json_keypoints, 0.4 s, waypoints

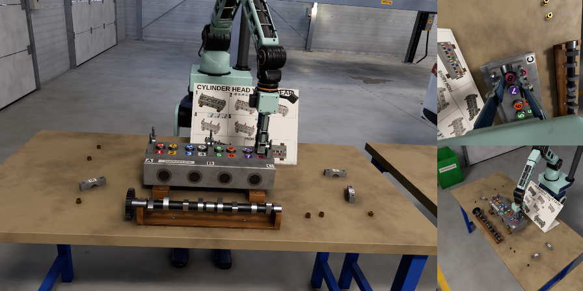R 552 143 953, 0 0 -100, 100 0 0, 29. Base. Camera 1583 -66 1387, -92 7 -39, 4 100 7
{"arm": {"points": [552.0, 142.7, 1072.9, 527.4, 142.7, 952.9, 576.7, 142.8, 952.9]}, "base": [0.0, 0.0, 0.000]}

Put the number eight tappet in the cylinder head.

{"arm": {"points": [551.9, 142.7, 1066.6, 541.8, 142.7, 946.6, 562.3, 142.8, 946.6]}, "base": [-0.2, 0.0, 0.000]}
